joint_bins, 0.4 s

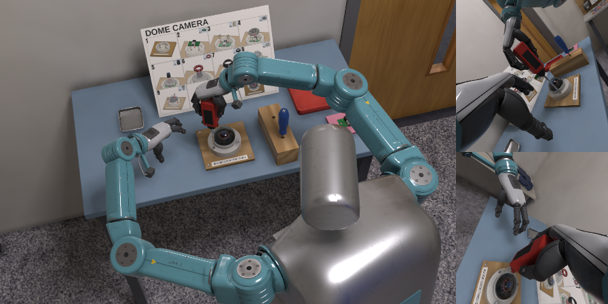R joints 112 8 -79 67 82 -71 20, 617 41 213, 1 -1 -100, 76 65 0, 36, tips 15 22 124, 23 73 125, 7 73 125. L joints 86 45 -58 76 114 -62 -46, 623 178 151, 14 -35 -93, -35 86 -37, 90, tips 15 6 125, 24 -99 126, 6 -100 125. Torso joints 225. Base. Camera -343 524 1487, 51 -28 -81, -53 -85 -4

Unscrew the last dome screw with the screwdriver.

127 128 128 128 128 128 128 57 128 128 128 128 128 128 128 128 128 128 128 128 128 128 128 128 238 128 128 128 128 128 128 128 128 128 128 128 128 128
